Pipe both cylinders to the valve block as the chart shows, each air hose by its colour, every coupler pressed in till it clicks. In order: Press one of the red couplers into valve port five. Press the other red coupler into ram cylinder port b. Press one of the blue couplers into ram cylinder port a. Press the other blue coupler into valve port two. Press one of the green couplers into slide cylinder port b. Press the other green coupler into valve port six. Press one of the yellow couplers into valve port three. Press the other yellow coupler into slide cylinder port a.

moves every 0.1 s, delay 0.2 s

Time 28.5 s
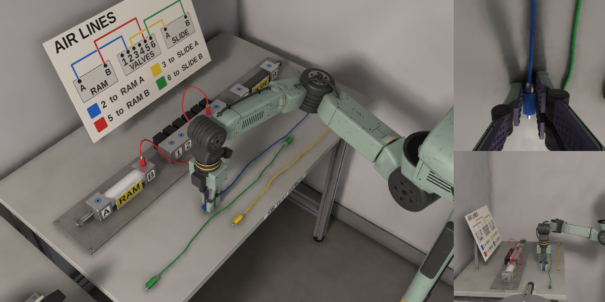C547 R489760453500600500578500437013e559713509

R469482492516485508500
R464479492519482509500
R462477493520481510500
R462477495520480510500e486476472
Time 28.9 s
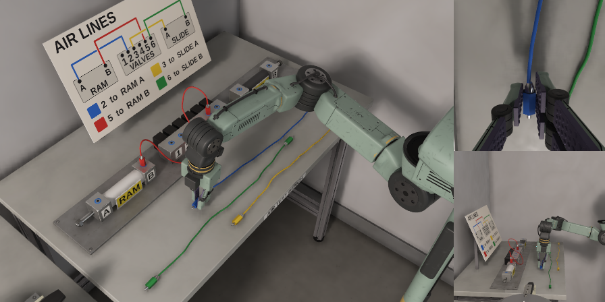C547 R481754451492599513585514449013e553706502

R463477497520480508500e489477473
R464477499521481507500
R464479500522481507500
R464481500523481507500
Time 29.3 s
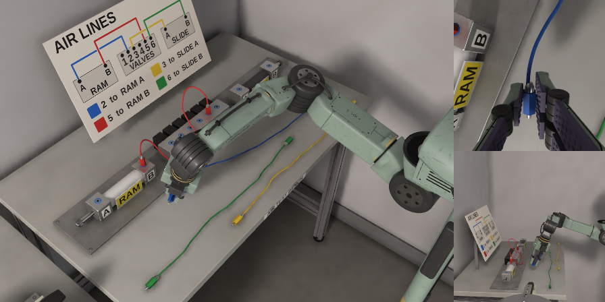C547 R466745449473590535592535482013e546697490

R464482500523482507500e490499483
R465484500523483506500e490503485
R467489500525484506500e490507486
R468491499526486506500e490509486
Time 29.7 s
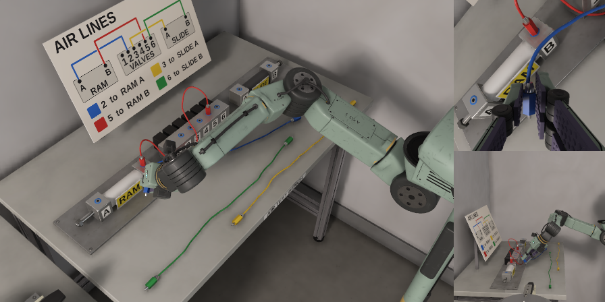C547 R451736449455572552589543518013e542693481

R470495498526487505500
R472499497526488505500
R474503495527488505500
R474506493528489505500
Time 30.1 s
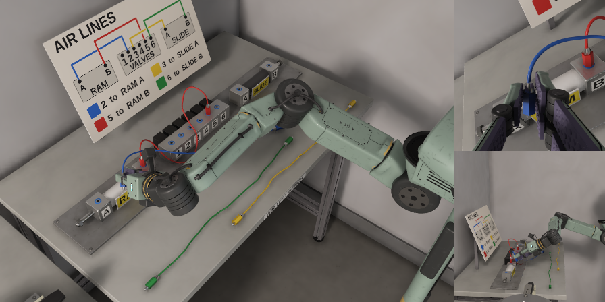C547 R437732448439548563579536550013e538696474

R476510492528491504500
R479513491527492504500
R484513491522493503500e490522489
R489511493515495501500e493519494
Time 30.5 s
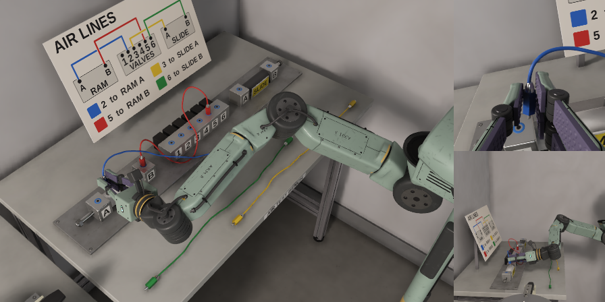C547 R426734446427518566568516571013e533699466

R495506497508498500500
hold
hold
hold
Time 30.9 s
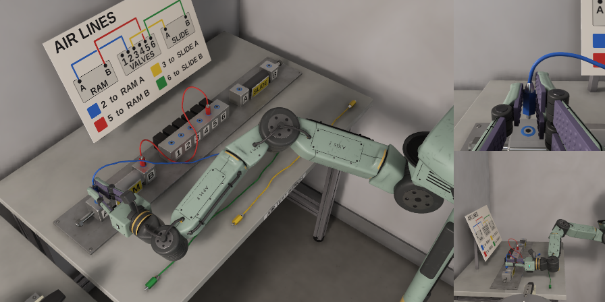C547 R421738443422500563563499578013e530706462

hold
hold
hold
R500507501
R500512501
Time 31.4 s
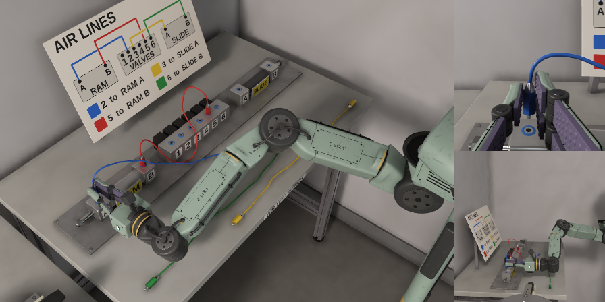C547 R421738443422500563563499578013e530706462

R500514501
R500511500
R500509500
R500510500
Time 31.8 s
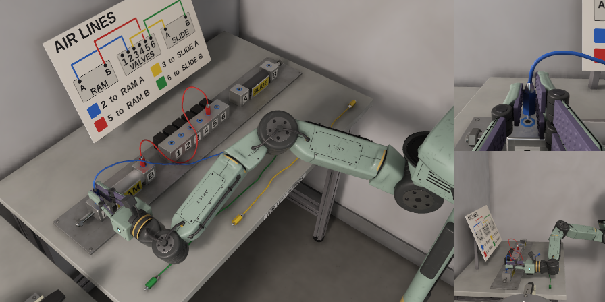C547 R421742443422500563563499578013e530708462

R500513500
R500514500
R500514500
R500510500
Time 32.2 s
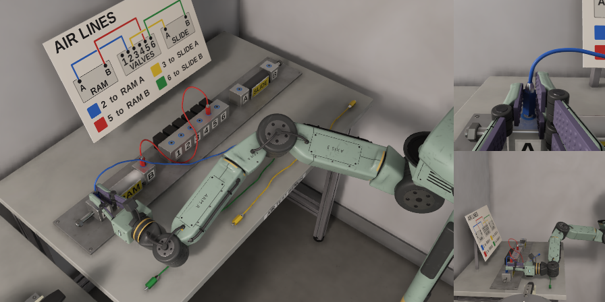C547 R421744443422498563563499578013e529710461

R500503501
R500498501
R500497500499500499500
hold
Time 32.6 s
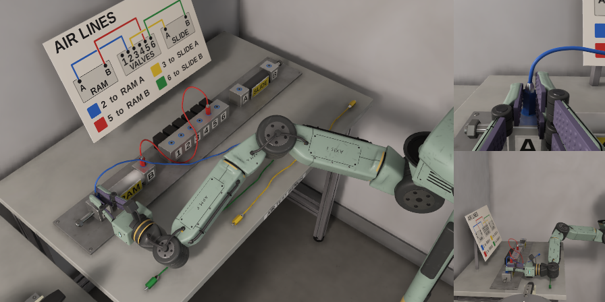C547 R421745443422499563563499578013e529711462

hold
R501497500500500500515
hold
hold
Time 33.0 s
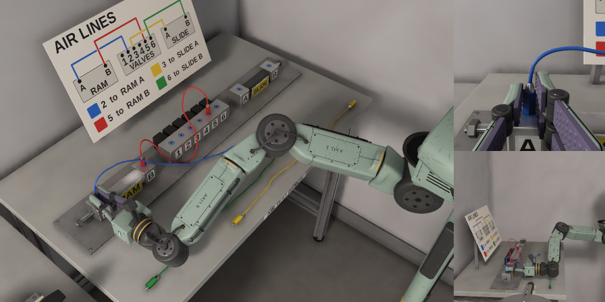C547 R421745443422501563563499578013e529710462

R500501500
hold
hold
R504499496
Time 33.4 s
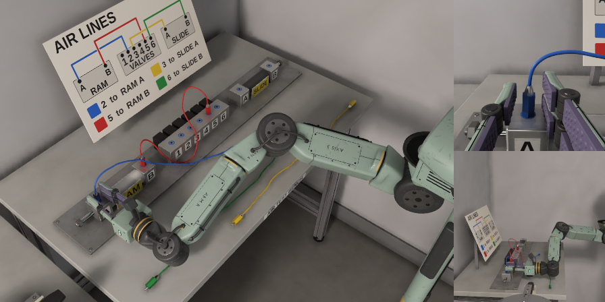C547 R421744443422500563563499578028e530709462

R512496490
R519492492500495502500e506485511
R523488503499487506500e515480534
R528486515497480508500e527481559
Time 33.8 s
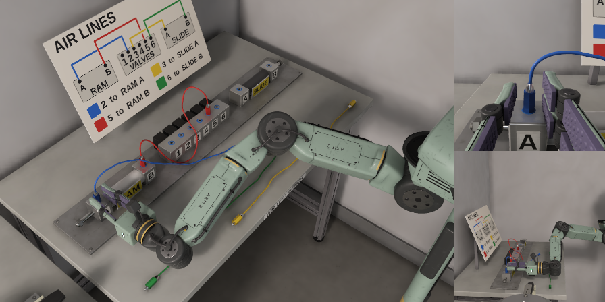C547 R425743440422500562562499578028e530709462

R533486521495475508500e539491576
R539486523493473506500e553495584
R543486524492472504500e566501584
R544486524492471502500e576498574
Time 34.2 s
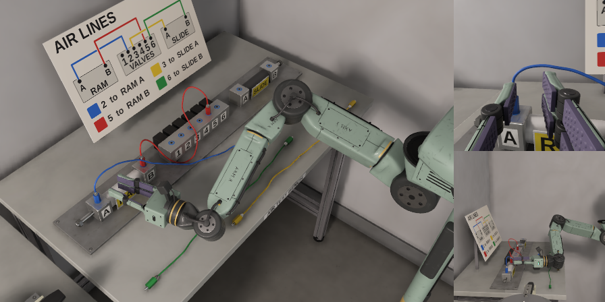C547 R437738446407494537537509593028e540702483

R545490525492472499500e585504567
R543492523493474496500e586509554
R541494523494476494500e584510541
R538495522496478493500
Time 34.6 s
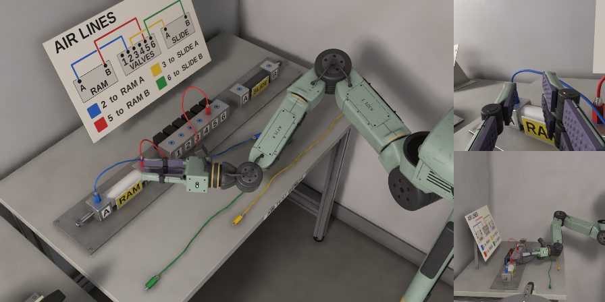C547 R455733455400496500499520598028e570701514

R536497521498480493500
R535498521499481492500
R533500521500482491500
R532500521501483490500
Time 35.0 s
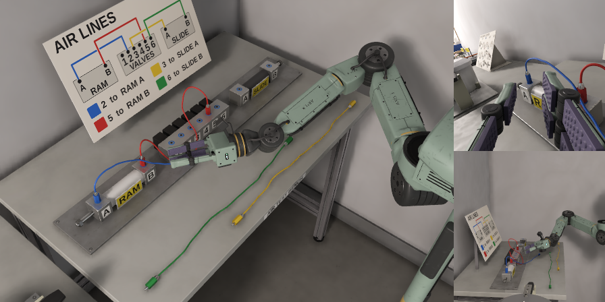C547 R471731464404505471473527593028e601705527

R531501520502483490500
R532503522503483489500
R534504525505483488500e524511500
R536505527508483487500e517499498
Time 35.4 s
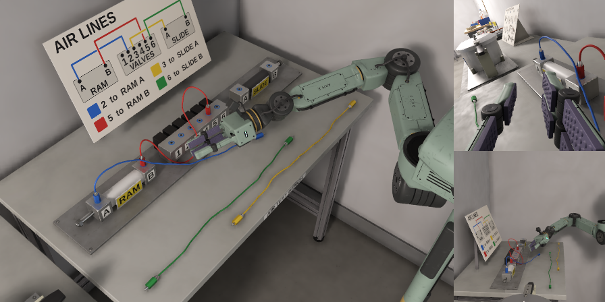C547 R484731472416519449456530584028e621711529

R538507530511482485500
R539509531514482483500
R538511533516484482500
R535514534519486482500
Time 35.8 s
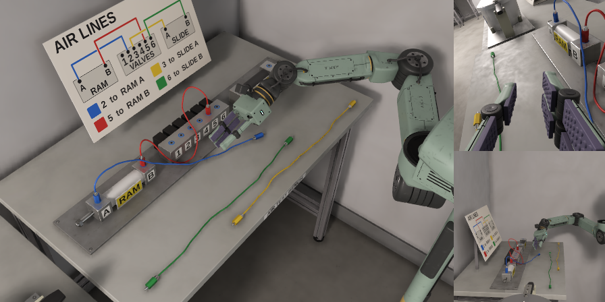C547 R499733483436541435442530576028e629711528

R532516533522488482500e491466491
R527517531524492482500e489477494
R523518530525495482500e488490498
R518518530525499483500e487496500
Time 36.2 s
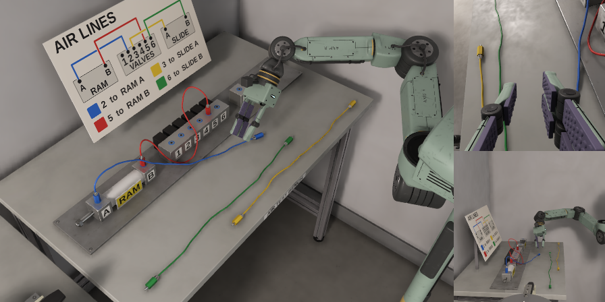C547 R514739497462571441436525573028e628699525

R514519528525502483500e484499501
R511519526526505483500e480499501
R508519525525507483500e476497500
R504515520521508486500e476498500
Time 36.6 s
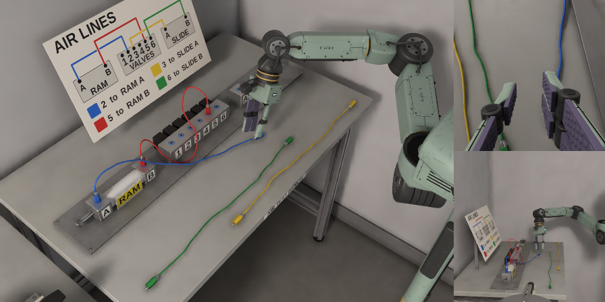C547 R521747508482594470441514579028e623697525

R502511515516507489500e479503501
R501508509511505493500e484504501
R500504505e492502500
R500501501502501499500e497500500
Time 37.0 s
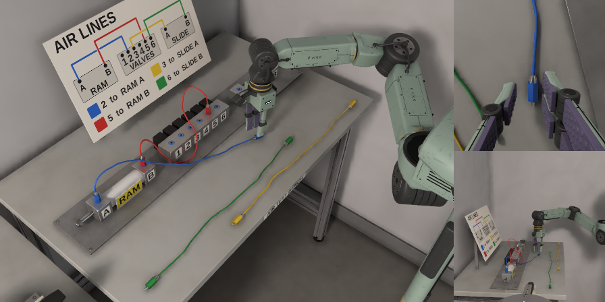C547 R522753515498600497450502587028e614697525

hold
hold
R500510500500498500500
R500520500500497500500
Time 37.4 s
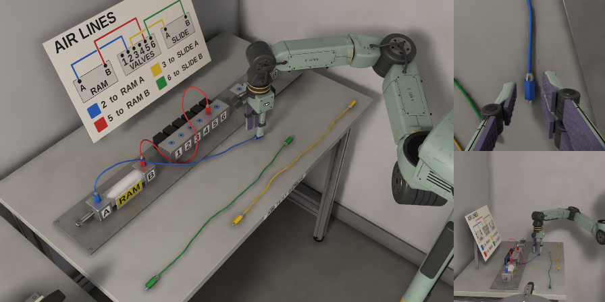C547 R522753516500600500452500588028e612697526

R500520500
R500513499
R500505499
hold
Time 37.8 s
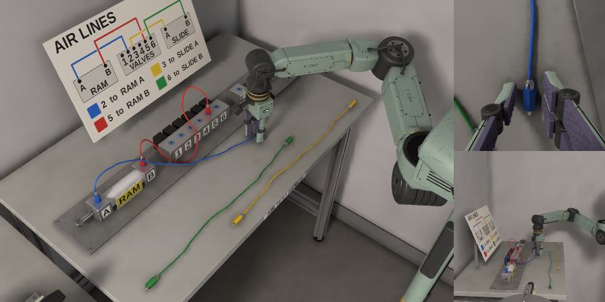C547 R522760516500600500449500586028e612700527

hold
R500500500500500500472
hold
hold
hold
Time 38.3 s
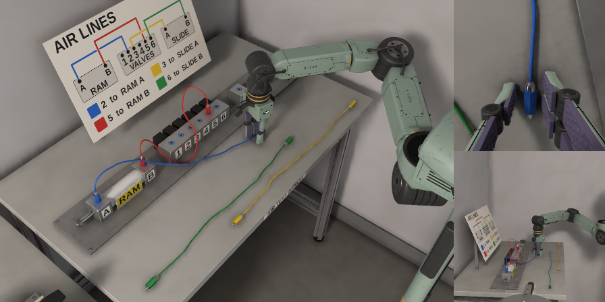C547 R522761516500600500449500586027e612701527

hold
hold
hold
hold
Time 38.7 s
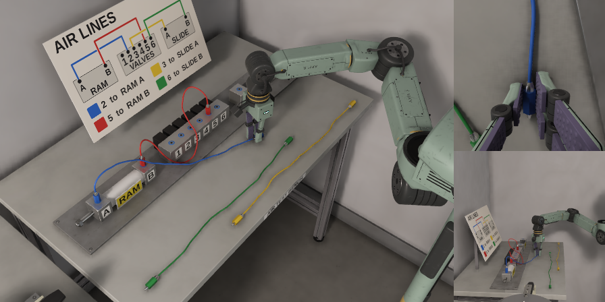C547 R522761516500600500449500586014e612701527

R500498500
R500494501
R500484501
R500471500
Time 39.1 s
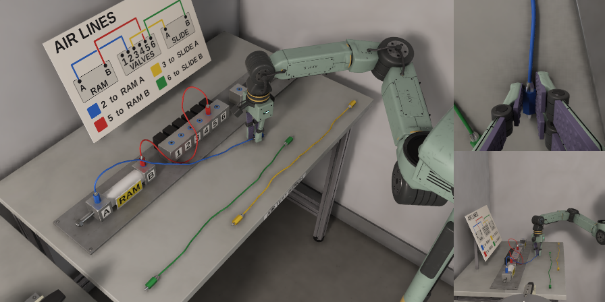C547 R522761516500600500449500586013e612701527

R500458499
R500450500
R499445500
R499442500
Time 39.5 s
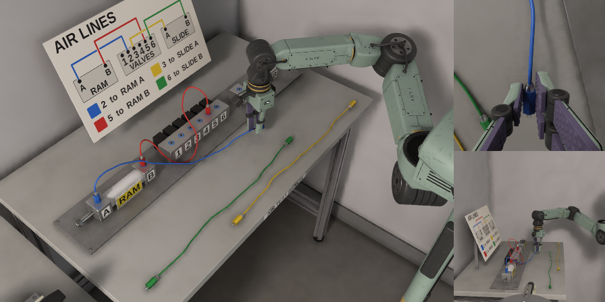C547 R522749516500600500449500586013e612696525

R500449500
R501462500
R500478500
R499490500
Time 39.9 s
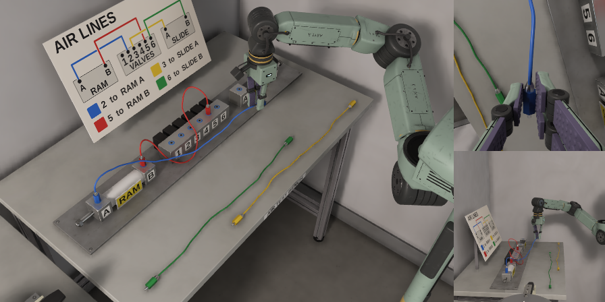C547 R522726516500600500449500586013e610686521

hold
R500501500
hold
hold
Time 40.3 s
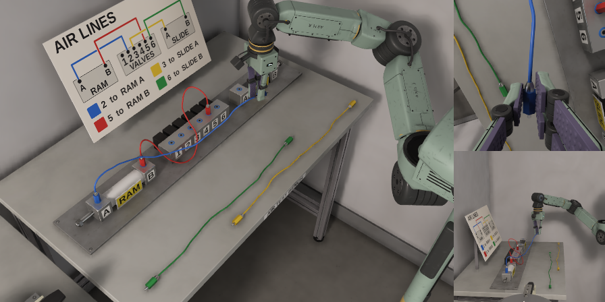C547 R522720516500600500449500586013e609683519

hold
B500504500
B501510500
B501512500
B501508500
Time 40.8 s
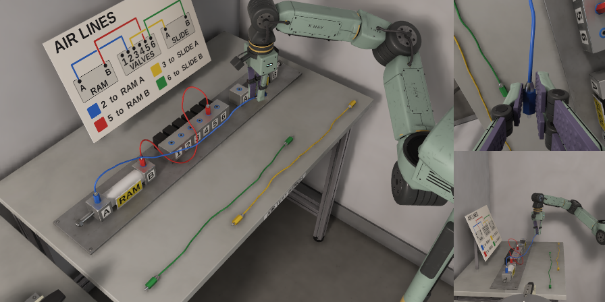C547 R522721515500600500449500586013e609684519

hold
hold
hold
hold
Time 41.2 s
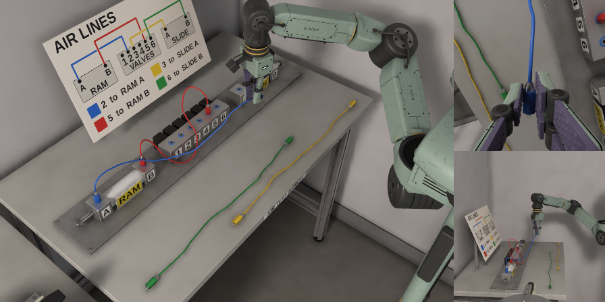C547 R519721513500600500449500586013e606683517

hold
R501502497494495501500
R502504493488491502500
R503507490482487502500
R503508487478486502500
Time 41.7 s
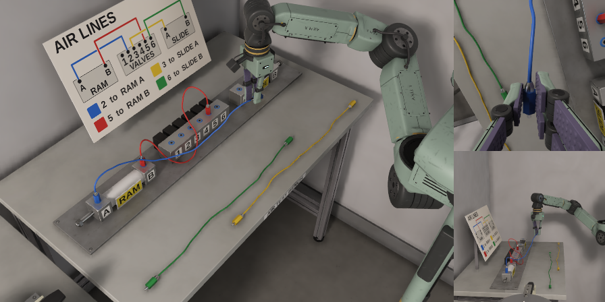C547 R520721513500600497447502585013e607685518

R503509485475487501500
R503509484473489500500e493527509
R503509483472492499500e494522507
R502509482472496497500e494527507
